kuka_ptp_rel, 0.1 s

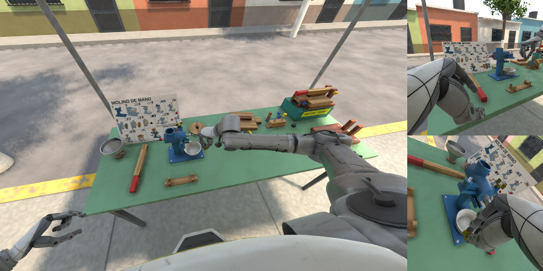R joints 41 51 -64 120 37 -54 35, 563 -114 163, 0 0 -100, 71 70 0, 0, tips 17 41 134, 25 57 136, 6 59 136, -11 45 61. L joints -41 44 25 119 116 -51 -34, 304 424 161, 17 -68 -72, -93 13 -35, 20, tips 14 -25 134, 17 -76 135, 7 -47 80, -10 -43 71. Torso joints 823. Base. Head -12 49. Camera 127 -12 759, 65 -13 -75, -20 -98 0

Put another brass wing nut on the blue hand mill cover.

R: PTP_REL {A1 -0.03, A2 0.06, A3 0.02, A4 -0.05, A5 0.08, A6 0.12, A7 -0.07}
R: GRIP(0.0)
L: PTP_REL {A1 -0.02, A2 0.03, A3 -0.06, A4 0.13, A5 -0.11, A6 0.12, A7 0.12}
L: GRIP(19.9)
SET_base({forward -12.8, left 10.5, turn_left 0.02})
